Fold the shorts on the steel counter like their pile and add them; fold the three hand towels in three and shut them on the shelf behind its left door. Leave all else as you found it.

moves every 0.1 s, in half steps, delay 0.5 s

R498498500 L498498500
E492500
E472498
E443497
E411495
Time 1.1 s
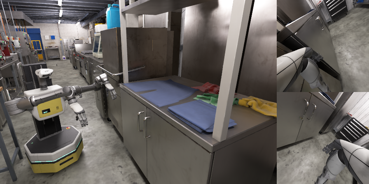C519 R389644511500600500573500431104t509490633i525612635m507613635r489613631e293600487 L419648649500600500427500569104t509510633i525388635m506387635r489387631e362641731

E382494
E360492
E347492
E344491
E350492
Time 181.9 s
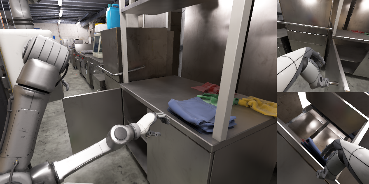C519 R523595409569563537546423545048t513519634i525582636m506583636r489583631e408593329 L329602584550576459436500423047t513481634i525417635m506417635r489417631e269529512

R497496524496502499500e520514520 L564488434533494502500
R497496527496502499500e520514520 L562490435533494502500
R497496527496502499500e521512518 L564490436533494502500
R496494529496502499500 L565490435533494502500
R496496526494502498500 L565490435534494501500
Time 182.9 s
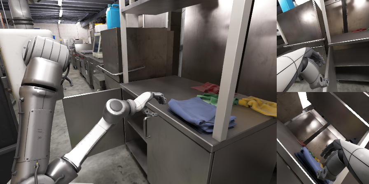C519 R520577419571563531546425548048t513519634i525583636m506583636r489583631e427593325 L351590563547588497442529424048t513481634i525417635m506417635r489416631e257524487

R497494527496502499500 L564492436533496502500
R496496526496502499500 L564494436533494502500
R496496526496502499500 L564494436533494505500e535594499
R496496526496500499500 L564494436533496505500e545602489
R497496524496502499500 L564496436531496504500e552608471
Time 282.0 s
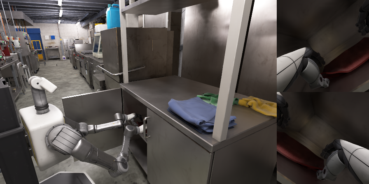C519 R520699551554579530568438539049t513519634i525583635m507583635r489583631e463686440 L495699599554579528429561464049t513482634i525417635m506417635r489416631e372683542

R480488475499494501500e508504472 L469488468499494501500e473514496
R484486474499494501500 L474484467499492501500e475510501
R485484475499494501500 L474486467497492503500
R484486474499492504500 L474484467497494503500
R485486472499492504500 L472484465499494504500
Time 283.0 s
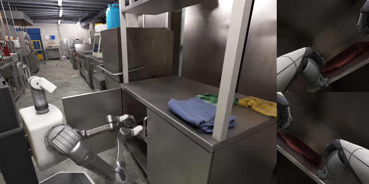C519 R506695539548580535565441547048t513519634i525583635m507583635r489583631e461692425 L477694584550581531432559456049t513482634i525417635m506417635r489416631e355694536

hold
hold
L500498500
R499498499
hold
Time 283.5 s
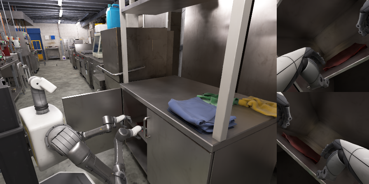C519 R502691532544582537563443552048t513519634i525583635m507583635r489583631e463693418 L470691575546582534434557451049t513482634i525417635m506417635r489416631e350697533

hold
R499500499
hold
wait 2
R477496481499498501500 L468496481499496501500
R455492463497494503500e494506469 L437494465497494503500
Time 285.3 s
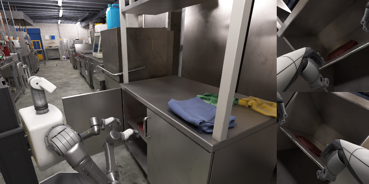C519 R483689516537586536561449560048t513519634i525583635m507583635r489583631e458696404 L444689560539586533435551443049t513482634i525417635m506417635r489416631e333704522

L499498499
hold
hold
hold
L500500500
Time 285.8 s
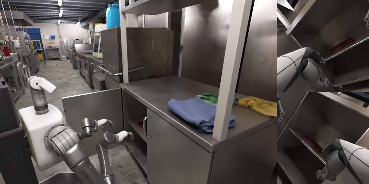C519 R473689508533588535561452564048t513519634i525583635m507583635r489583631e455698398 L430689553534588533437547439049t513482634i525417635m506417635r489416631e325706515

hold
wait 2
L499496499
R499492499e501492501 L499492499e499494501
R499486499e501484501 L499486499e499486501
R499478499e501478501 L497480500e499478501
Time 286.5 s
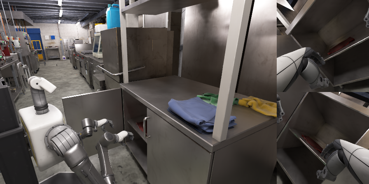C519 R473689508533588535561453564048t513519634i525583635m507583635r489583631e456698398 L430689553534588532437547439049t513482634i525417635m506417635r489416631e325706515

R500474500e500474500 L499474499e500474500
R500466500e500466500 L500466500e500466500
R499462499e500460500 L500460500e500460500
R497456500e500458503 L499456499e501458501
R497450500e502458507 L499450499e506458503
R500446500e503458508 L500446500e507458504
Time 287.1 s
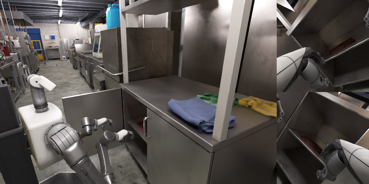C519 R473685508533588534561453564048t513519634i525583635m507583635r489583631e456695398 L430686553534588532437547439049t513482634i525417635m506417635r489416631e325704515

R501450499e502458504 L500450500e506458503
R499456499e500458500 L499458499e500458500
R499456499e501458501 L499458499e500458500
R499456499e501458501 L497456500e501458501
R499460499e500460500 L499460501e500460500
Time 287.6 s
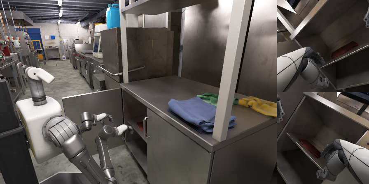C519 R473674508533588535561453564048t513519634i525583635m507583635r489583631e456685399 L430674553534588532437547439049t513482634i525417635m506417635r489416631e326694516

R499458499e500460500 L500458500e500460500
R500460500e500458500 L499458499e500458500
R500458500e501458501 L499458499e500458500
R499458499e500458500 L499458499e500458500
R499456499e501458501 L499456499e501458501
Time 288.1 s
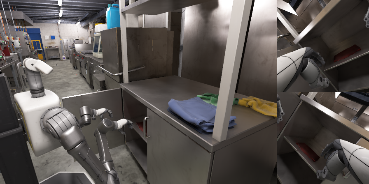C519 R473662508533588534561453564048t513519634i525583635m507583635r489583631e456673399 L430662553534588532437547439049t513482634i525417635m506417635r489416631e326682516

R499456499e501458501 L499456499e501458501
R499458499e500458500 L500458500e500458500
R499460499e499458499 L500460500e499458499
R499456499e500458503 L499456499e500458500
R500456500e500458503 L499456499e501458501
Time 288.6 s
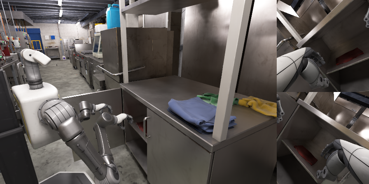C519 R473651508533588534561453564048t513519634i525583635m507583635r489583631e456662399 L430651553534588532437547439049t513482634i525417635m506417635r489416631e326671516

R499456501e500458503 L499458499e500458500
R499458499e500458500 L499460499e497458500
R499456499e501458501 L499456499e501458501
R499456499e501458501 L497456500e501460501
R499458499e501460501 L500456500e501458501
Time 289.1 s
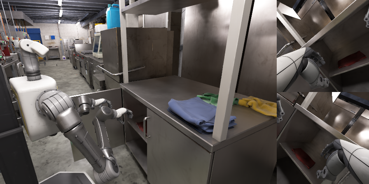C519 R473639508533588534561453564048t513519634i525583635m507583635r489583631e456651399 L430640553534588532437547439049t513482634i525417635m506417635r489416631e326660516

R499460499e500458500 L499460499e500458500
R499458499e501460501 L499458499e500458500
R499458499e500460503 L499458499e500460500
R499456499e500460503 L499456499e501458501
R499460499e500460500 L499460499e500458500
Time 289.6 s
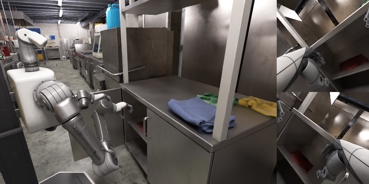C519 R473628508533588534561453564048t513519634i525583635m507583635r489583631e456640399 L430629553534588532437547439049t513482634i525417635m506417635r489416631e326649516

R497458500e501458501 L500458500e500458500
R499458499e501458501 L497458500e500458500
R500456500e500458503 L497456500e501458501
R499458499e501458501 L499458499e501458501
R499458499e501458501 L499458499e501458501
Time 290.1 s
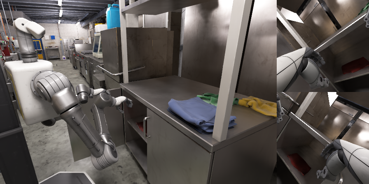C519 R473617508533588534561453564048t513519634i525583635m507583635r489583631e456629399 L430617553534588532437547439049t513482634i525417635m506417635r489416631e326638516

R499458499e500460500 L499458499e500460500
R499458499e500460503 L499458499e501458501
R499458499e501460501 L499458499e501460501
R499460499e501460501 L499460499e501460501
R497460500e501460501 L499460499e500460500
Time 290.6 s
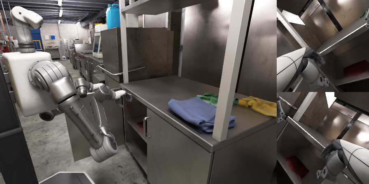C519 R473606508533588534561453564048t513519634i525583635m507583635r489583631e456617399 L430607553534588532437547439049t513482634i525417635m506417635r489416631e326626516

R497462500e499460499 L499462499e497460500
R499468499e497460494 L497468500e494460497
R499476499e497468494 L499476499e494468497
R499484499e499480499 L499482499e497480500
R499490499e501490501 Le501490501
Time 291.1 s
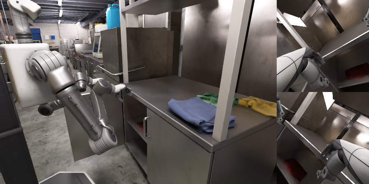C519 R473595508533588534561453564048t513519634i525583635m507583635r489583631e456607399 L430596553534588532437547439049t513482634i525417635m506417635r489416631e326616516

Re503496503 L500494500
hold
hold
hold
R499494499 L499494499
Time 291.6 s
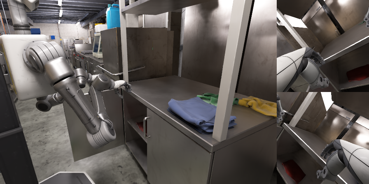C519 R473589508533588534561453564048t513519634i525583635m507583635r489583631e456598398 L430589553534588533436547439049t513482634i525417635m506417635r489416631e325607515

R499484499e500488503 L499486499e500488500
R500472500e500472503 L499472499e500472500
R497458500e500460503 L497458500e501460501
R497448500e504456507 L496448499e507456504
R499448499e504456507 L499448499e507458504
R499454499e500458503 L499454499e504458501
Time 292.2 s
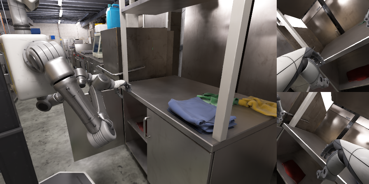C519 R473589508533588535561453564048t513519634i525583635m507583635r489583631e456597398 L430589553534588532437547439049t513482634i525417635m506417635r489416631e325606515

R499456499e499458501 L499458499e501458501
R499454499e501458501 L499456499e501458501
R499456499e501458501 L499456499e501458501
R499460499e500458500 L499458499e500458500
R499458499e500458500 L499458499e500458500
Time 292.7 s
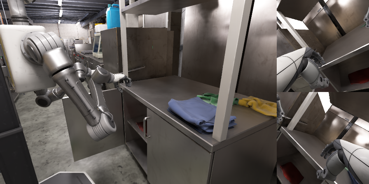C519 R473578508533588535561453564048t513519634i525583635m507583635r489583631e456588399 L430578553534588532437547439049t513482634i525417635m506417635r489416631e326597516

R499462499e500458497 L497462500e497458500
R499476499e498464493 L497476500e491464497
R497490497 L499490499
hold
hold
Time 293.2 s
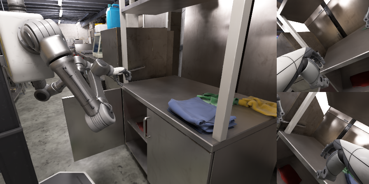C519 R473566508533588535561453564048t513519634i525583635m507583635r489583631e456577399 L430567553534588532437547439049t513482634i525417635m506417635r489416631e326585516

hold
hold
B501500499
B506498496
B514495491
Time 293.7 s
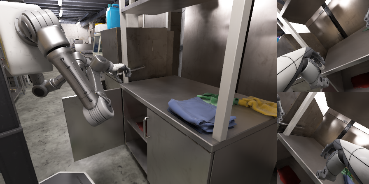C519 R473561508533588534561453564048t513519634i525583635m507583635r489583631e456570398 L430562553534588532436547439049t513482634i525417635m506417635r489416631e325579515

B523493485
R507502501 B532490479
B540487473
B546485469
B551483465
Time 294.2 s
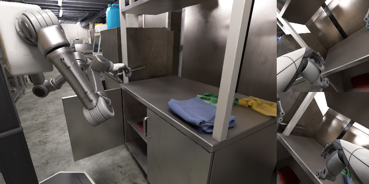C519 R474561508533588534561452563048t513519634i525583635m507583635r489583631e456570398 L431561553534588532436547439049t513482634i525417635m506417635r489416631e326579516

B555481463
B558480461
B559480460
B559480460
B557481462
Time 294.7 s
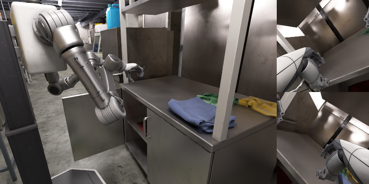C519 R497561506536588531566453558048t513519634i525583635m507583635r489583631e470570398 L459562555537588529431547445049t513482634i525417635m506417635r489416631e351579526

B554482463
B549484466
B544486470
B537488476
B529490481
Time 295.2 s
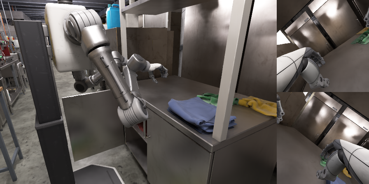C519 R537561497540588526574453548048t513519634i525583635m507583635r489583631e494570394 L505562551541588524424547455049t513482634i525417635m506417635r489416631e394579538

B520493486
B512497492
hold
hold
hold
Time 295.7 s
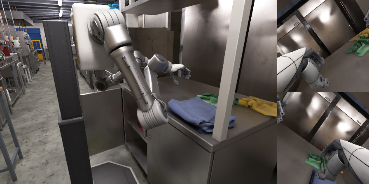C519 R567561485542588521579453539048t513519634i525583635m507583635r489583631e512570388 L542562542543588519419547465049t513482634i525417635m506417635r489416631e430579543

hold
hold
hold
hold
hold
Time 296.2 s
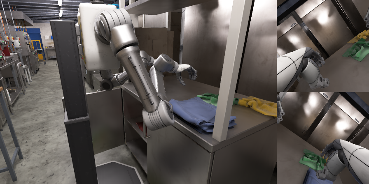C519 R573561482543588520580453537048t513519634i525583635m507583635r489583631e516570386 L550561540544588517418547467049t513482634i525417635m506417635r489416631e439579544

hold
hold
R509498471499496504500 L524510477497498507500e541498495
R519496445495490507500 L550522455494496515500e580490504
R525496430495488507500 L563526445493496519500e597478517
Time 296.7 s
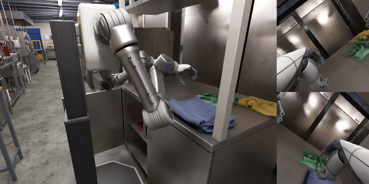C519 R574561482543588520580453537048t513519634i525583635m507583635r489583631e516570387 L551562540544588517418547467049t513482634i525417635m506417635r489416631e439579544

R525496430497490507500 L563526445493496519500e597472521
R522494433497490507500 L559526448491496518500e598466519
R521494435495490507500 L557526449491496518500e595464516
R521494435494490509500 L557526449491494518500e593458509
R523496436494490509500 L559526450491494518500e590454506
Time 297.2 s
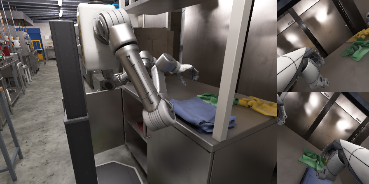C519 R575561477540589520580455540048t513519634i525583635m507583635r489583631e518567380 L555564536539591516416542464049t513482634i525417635m506417635r489416631e447578544

R525496441497494507500 L555532453492496516500e578460494
R526496450497500507500 L550542455492496514500e560476474
R528496457495502507500 L547548456493494512500e547484456
R528496462493504506500 L547550458492494510500
R528496462495506507500 L545550458492494510500
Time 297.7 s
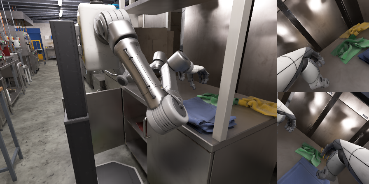C519 R582561459531593520578463550048t513519634i525583635m507583635r489583631e520553357 L572572521522597510413524458049t513482634i525417635m506417635r489416631e472569548

R526496463496506505500 L541548460494494509500
R515498478497504503500 L525528475496496505500
R503498493 L506510491
hold
hold
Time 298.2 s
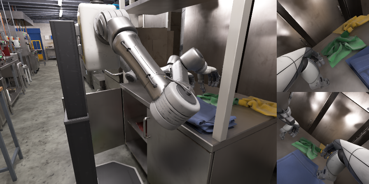C519 R590560445524596516580471552048t513519634i525583635m507583635r489583631e521540345 L586585508508600505413509452049t513482634i525417635m506417635r489416631e488562540

hold
hold
hold
R499498502
hold
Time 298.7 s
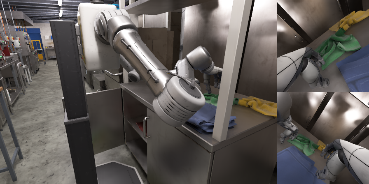C519 R594560440522597514582474550048t513519634i525583635m507583635r489583631e522536343 L592592502502600502414503449049t513482634i525417635m506417635r489416631e493560533

R497498503
hold
hold
L499506502
L501514503
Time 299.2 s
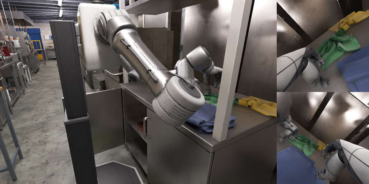C519 R594560440522597513582474550048t513519634i525583635m507583635r489583631e522536343 L592592502503600502414503449049t513482634i525417635m506417635r489416631e493560533

L502518501
L502516501
L501516503498502499500
L499516502
L497510501
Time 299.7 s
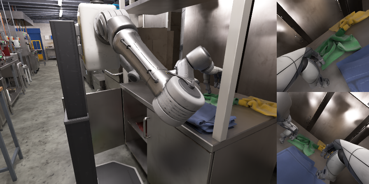C519 R594560440522597513582474550048t513519634i525583635m507583635r489583631e522537343 L592592503503600502414503449049t513482634i525417635m506417635r489416631e493560533

L497502501501500498500
hold
L497498501
hold
hold
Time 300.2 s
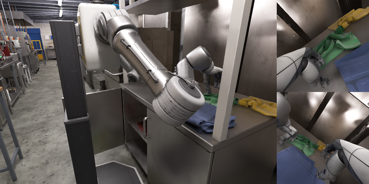C519 R594560440522597513582474550048t513519634i525583635m507583635r489583631e522537343 L593597503503600501414503449049t513482634i525417635m506417635r489416631e492560532

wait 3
L506498507
L515498512
L518496514
L518498514500500500500
L516498513
L516498513
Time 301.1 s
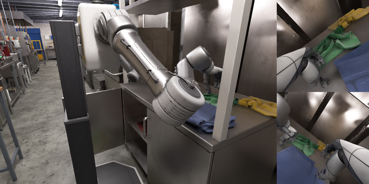C519 R594560440522597513582474550048t513519634i525583635m507583635r489583631e522537343 L593598503503600502414504449049t513482634i525417635m506417635r489416631e492561532

L516496513e519484506
L516498513
hold
L500498504500500500500
L497496501
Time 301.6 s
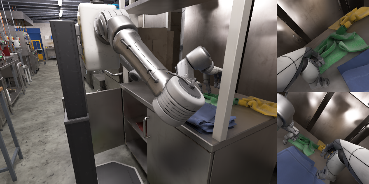C519 R594560440522597513582474550048t513519634i525583635m507583635r489583631e522537343 L599598506503600502414503449049t513482634i525417635m506417635r489416631e495558533

hold
L497498501
hold
L497500501
L497500501
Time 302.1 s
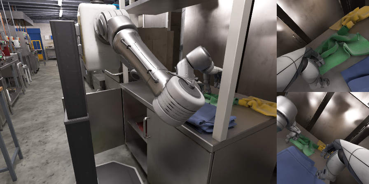C519 R594560440522597513582474550048t513519634i525583635m507583635r489583631e522537343 L602598508503600502414503449049t513482634i525417635m506417635r489416631e498556534

hold
hold
hold
L497500501
L497502501
L497502501
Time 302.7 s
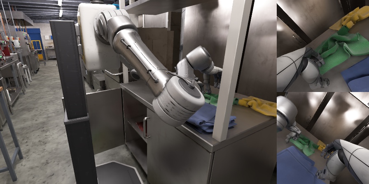C519 R594560440522597513582474550048t513519634i525583635m507583635r489583631e522537343 L602598508503600502414503449049t513482634i525417635m506417635r489416631e498556533

L497504501
hold
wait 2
L497502501
hold
Lt500499500i501499500
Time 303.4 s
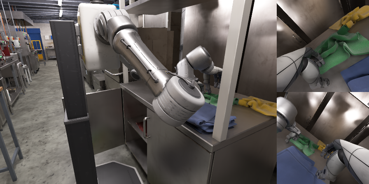C519 R594560440522597513582474550048t513519634i525583635m507583635r489583631e522537343 L602599508503600502414503449048t513482634i525417635m506417635r489416631e498556533

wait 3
Lt501496500i500503500m500503500r500504500
Lt501495500i500505500m500505500r500505500
Lr500505500
Lt501496500i500505500m500505500r500505500
Lt501496500i500505500m500504500r500505500
Lt501496500m500504500r500505500
Lt501496500i500505500m500504500r500505500
Lt501496500i500504500m500504500r500505500
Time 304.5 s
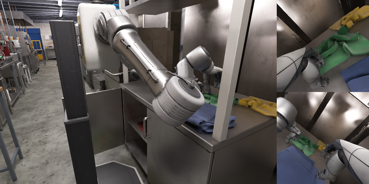C519 R594560440522597513582474550048t513519634i525583635m507583635r489583631e522537343 L602599508503600502414504449042t514479634i525420635m506421635r489420631e498556533

Lt501496500i500505500m500504500r500505500
Lt501496500i500505500m500504500r500505500
Lt501496500i500505500m500504501r500505500
Lt501496500i500505500m500504501r500505500
Lt501496500i500505500m500504500r500505500
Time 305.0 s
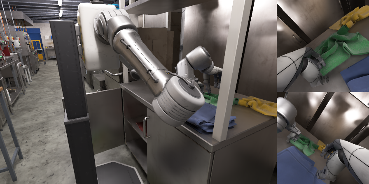C519 R594560440522597513582474550048t513519634i525583635m507583635r489583631e522537343 L602599508503600502414504449030t515473634i525427635m506427635r489428631e498556533

Lt501496500i500505500m500505500r500505500
Lt501496500i500505500m500505500r500505500
Lt501496500i500505500m500504500r500505500
Lt501495500i500505500m500504500r500505500
Lt501495500i500506500m500504500r500506500
